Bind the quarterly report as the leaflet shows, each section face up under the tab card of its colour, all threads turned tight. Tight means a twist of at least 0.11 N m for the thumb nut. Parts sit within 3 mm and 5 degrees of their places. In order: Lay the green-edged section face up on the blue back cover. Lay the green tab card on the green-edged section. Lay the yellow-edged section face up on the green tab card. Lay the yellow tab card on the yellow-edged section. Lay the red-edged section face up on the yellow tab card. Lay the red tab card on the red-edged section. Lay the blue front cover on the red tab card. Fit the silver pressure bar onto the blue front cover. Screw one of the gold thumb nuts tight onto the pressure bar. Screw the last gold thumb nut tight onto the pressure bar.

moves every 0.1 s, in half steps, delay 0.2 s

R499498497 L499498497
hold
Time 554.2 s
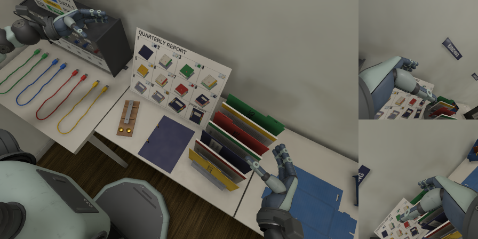C566 R543614278464502593589531534081t513490603i518589604m503590605r489590602e517635166 L433608374592501461461496408080t513510603i518411604m503411605r489410602e323626330

Ri501500500r500491501
Rm501500500r500464495
Ri502500500m502500500r502446473
Rr502457456
Rr502480461
Rr501497479
hold
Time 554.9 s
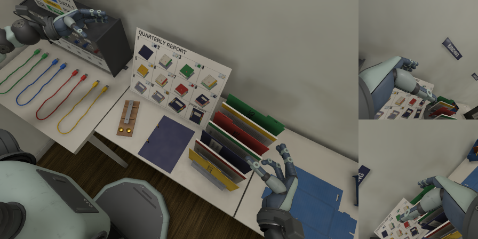C566 R543614278464502593589531534081t513490603i520589604m505590605r491536578e517635166 L433607374592501461461496408080t513510603i518411604m503411605r489410602e323626330

Rr500500497
hold
Li501500500r500509501
Lm501500500r500536496
Li502500500m502500500r502554473
Lr502544457
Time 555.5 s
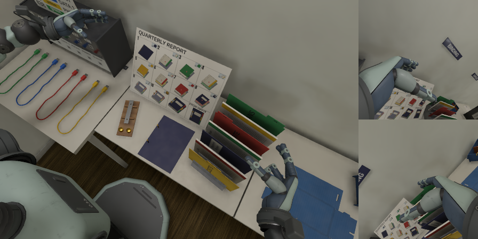C566 R543614278464502593589531534081t513489603i520589604m505590605r492533556e517635166 L433607374592501461461496408080t513510603i518411604m503411605r489412602e323626330

Lr502521462
hold
hold
Lr500499496
R498496499 L498496499
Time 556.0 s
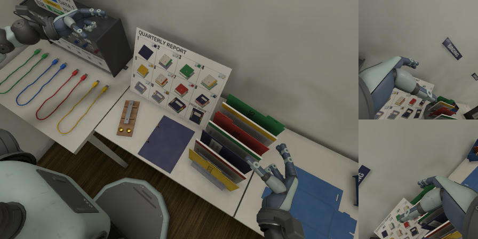C566 R543614278464502593589531534081t513489603i520589604m505590605r492533556e517635166 L433607374592501461461496408080t513511603i520411604m505411605r491467560e323626330

R498486499e500486500 L498486499e500486500
R499472497e500472500 L499472497e500472500
R499462497e500462500 L499460497e500462500
R499452497e502456501 L499452497e501458503
R499448497e503454503 L499450497e501456503
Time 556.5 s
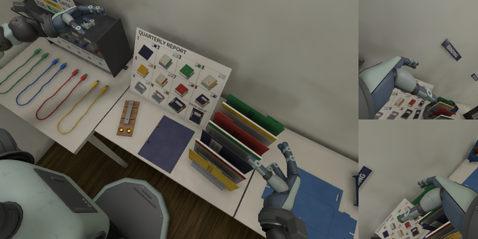C566 R543610278464502593589531534081t513489603i520589604m505590605r492533556e517631166 L433604375592501461461496408080t513511603i520411604m505411605r491466556e323623330

R498452499e502456501 L498452499e500454500
R498458499e500458500 L498456499e500456500
R499460497e500458500 L499460497e500458500
R499460497e500460500 L499460497e500460500
R499460497e500460500 L499460497e500460500
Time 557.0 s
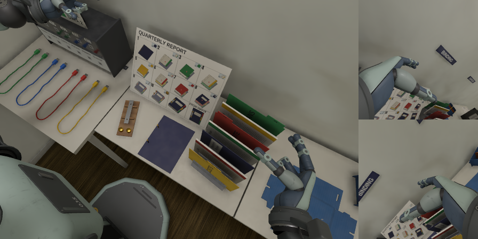C566 R543597278464502593589531534081t513489603i520589604m505590605r492533556e518619167 L433591375592501461461496408080t513511603i520411604m505411605r491466556e324611330

R499460497e500460500 L499458497e500460500
R498460499e500460500 L499460497e500460500
R496460499e500460500 L496462499e500460500
R497458497e500458500 L496458499e500458500
R499458497e500460500 L499460497e500458500
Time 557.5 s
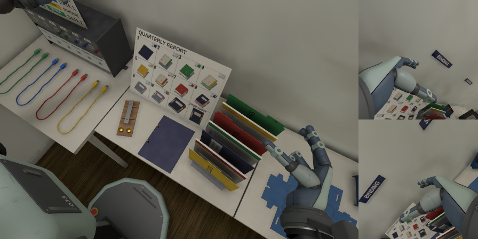C566 R544586278464502593589531534081t513489603i520589604m505590605r492533556e518608167 L433580374592501461461496408080t513511603i520411604m505411605r491466556e324599330

R499464497e498462499 L499464497e500460500
R499474497e497468497 L499472497e498466499
R499488497e497482497 L499486497e501478498
Le500494500
hold
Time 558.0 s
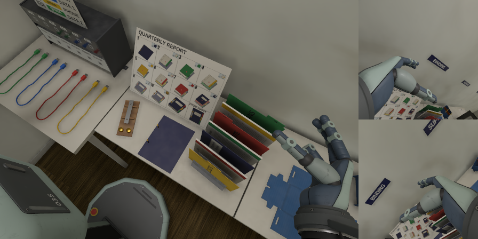C566 R543577278464502593589531534081t513489603i520589604m505590605r492533556e517598166 L433570374592501461461496408080t513511603i520411604m505411605r491466556e323589330

hold
R498496499
hold
B497495503
B492484511
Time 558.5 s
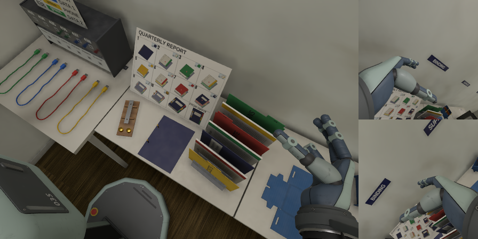C566 R543576278464502593589531534081t513489603i520589604m505590605r492533556e517597166 L433570374592501461461496408080t513511603i520411604m505411605r491466556e323588330

B486470521
B480459528
B476452533
B476451534
B478454532
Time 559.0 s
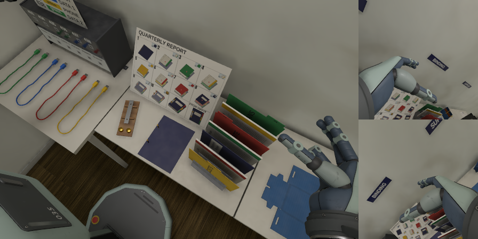C566 R546576275458503591587531539081t513489603i520589604m505590605r492533556e526598160 L430571365594500466467496406080t513511603i520411604m505411605r491466556e324588313

B482462526
B487473519
B494488509
hold
hold
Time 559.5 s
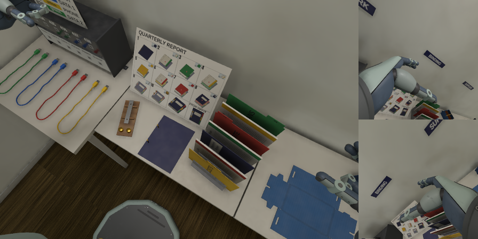C566 R554576264449501586582531548081t513489603i520589604m505590605r492533556e546597151 L429570341597501477477496403080t513511603i520411604m505411605r491466556e327588280

hold
hold
hold
hold
hold
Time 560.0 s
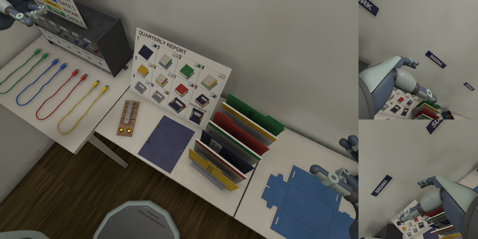C566 R552576267448502586582531548081t513489603i520589604m505590605r492533556e546597151 L427571343597500477477496403080t513511603i520411604m505411605r491466556e327588280

hold
hold
R500506500499500497500t500501500i500497501m500499500 L500514500506504502500t500499500i500503501m500501500
R507516498499498496500t500504501i500493501m500496500 L507528498513508506500t500496501i500507501m500504500
R515528499498496493500t500507501i500490501m500493500 L511544499520512511500t500493501i500510501m500507500
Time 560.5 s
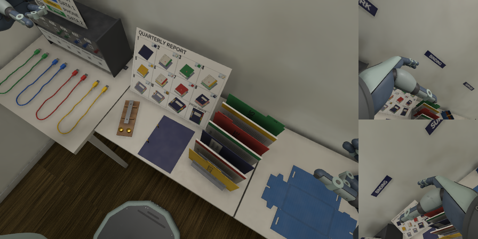C566 R553576266448502586582531549081t513489603i520589604m505590605r492533556e546597151 L428570342597501477477496403080t513511603i520411604m505411605r491466556e327588279

R519540500497496490500t500509501i500490500m500490500 L515558501527514513500t500491501i500510500m500510500
R518544502496494488500t500511501i500490500m500489500 L516566503529516514500t500489501i500510500m500511500
R518544502496494488500t500511500i500490500m500489500 L516566503528516516500t500489500i500510500m500511500
R518544504496496488500t500511500i500489500m500489500 L514564503528516516500t500489500i500511500m500511500
R516544503496496488500t500510500i500489500m500489500 L515564501529516514500t500490500i500511500m500511500
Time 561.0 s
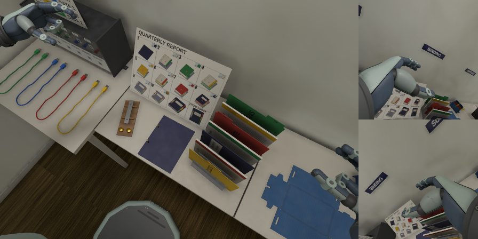C566 R557585266446508584582526551065t513499605i520575605m505579605r492533556e545599150 L431584343593516468466512407065t513501605i520425605m505421605r491466556e329585283

R516544501496494488500t500510500i500489500m500489500 L515564501529516514500t500490500i500504500m500511500
R516544503498494489500t500510500i500489500m500489500 L515564501528516516500t500491500i500504500m500505500
R513544505497496490500t500510500i500494500m500489500 L517564499528516516500t500497500i500503500m500504500
R513544505495496490500t500509500i500496500m500495500 L517566499529516514500t500497500m500502500
R513544505496496488500t500504500m500496500 L515566501529516514500t500493498i500505499m500505499r500500499
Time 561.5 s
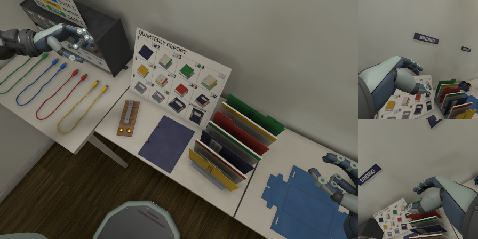C566 R562598268443517580582518555033t513515605i520559606m505562605r492533556e545598150 L436603344583540462449530419035t513485605i520437606m505437605r491466556e335580290

R513544505498496489500m500499500 L515564501528514516500t500499500i500501500m500501500
R513544505498496489500t500506498i500496499m500495499r500500499 L515564499528514516500t499500500i500499500
R511544504495496490500t500502500i500500499m500499500r500501500 L517564499528516516500t500502500
R511546506495494490500i500501500 L517564499527516513500t500501500
R511544506498494489500 L515564501527516513500
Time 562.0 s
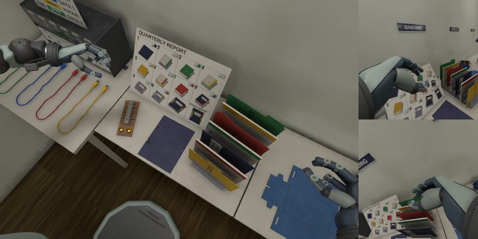C566 R566611270442526577581512557018t513523605i520554605m505554605r492533555e547596152 L440623345570562465433540438028t513481604i520440605m505440605r491466555e345578299

R511544506498496489500m500501500 L515566501525514515500
R511544506495496490500 L515564499525512513500
R511544506495496490500 L513564498525512513500
R511544506498496489500 L513564498523514512500
R511544506498496489500 L513564500521512512500
